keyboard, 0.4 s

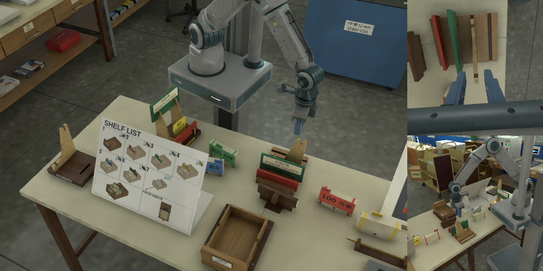R 324 950 1026, 0 100 1, 44 -1 90, 28. Base. Camera 1930, -1 69 72, 100 2 0

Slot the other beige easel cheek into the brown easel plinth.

> f9
